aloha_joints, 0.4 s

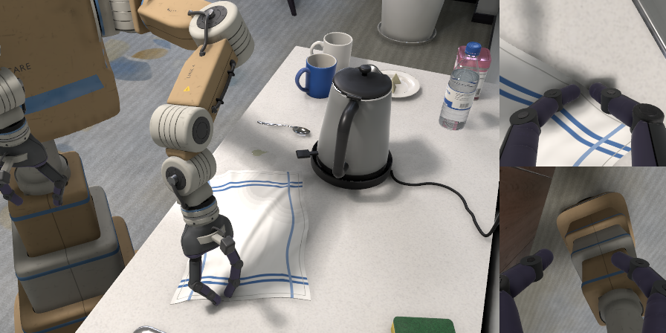R joints 126 -13 -109 101 -57 28 -40, 284 11 1006, 0 0 -100, -40 -92 0, 59, tips 0 -38 146, 0 37 147. L joints 101 26 -117 78 -59 -7 -112, 557 281 927, 38 6 -92, 26 -97 5, 8, tips 0 15 147, 0 -10 146. Torso joints 522. Camera 1088 138 1690, -71 26 -65, 36 93 -2
[1.766, 0.458, -2.035, 1.359, -1.034, -0.114, -1.955, 0.07, 0.000, 0.015, 0.147, 0.000, -0.010, 0.146, 2.196, -0.230, -1.900, 1.758, -0.987, 0.495, -0.694, 0.47, 0.000, -0.038, 0.146, 0.000, 0.037, 0.147, 0.522]

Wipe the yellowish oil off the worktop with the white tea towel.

[1.757, 0.409, -2.026, 1.368, -1.050, -0.087, -1.953, 0.09, 0.000, 0.018, 0.149, 0.000, -0.010, 0.147, 2.179, -0.228, -1.883, 1.746, -1.019, 0.491, -1.005, 0.47, 0.000, -0.039, 0.146, 0.000, 0.037, 0.147, 0.522]
